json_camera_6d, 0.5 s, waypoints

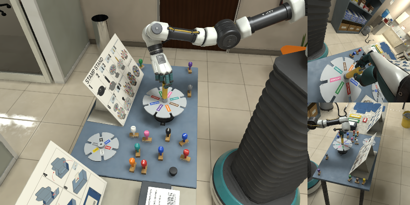R 52 -89 1045, 3 73 68, 40 61 -68, 16, tips 16 33 123, 24 64 125, 5 66 125, -10 43 56, -22 42 51. Base. Camera 888, -1 -71 -71
{"arm": {"position": [0.052, -0.089, 1.045], "rotation": [0.918, -0.291, 0.271, 0.396, 0.614, -0.683], "gripper": 0.016, "thumb": [0.016, 0.033, 0.123], "index": [0.024, 0.064, 0.125], "middle": [0.005, 0.066, 0.125], "ring": [-0.010, 0.043, 0.056], "little": [-0.022, 0.042, 0.051]}, "base": [0.000, 0.000, 0.000]}

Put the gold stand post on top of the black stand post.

{"arm": {"position": [0.052, -0.083, 1.049], "rotation": [0.918, -0.291, 0.271, 0.396, 0.615, -0.682], "gripper": 0.001, "thumb": [0.018, 0.062, 0.110], "index": [0.021, 0.048, 0.119], "middle": [0.005, 0.048, 0.116], "ring": [-0.010, 0.043, 0.056], "little": [-0.022, 0.042, 0.051]}, "base": [0.000, 0.000, 0.000]}
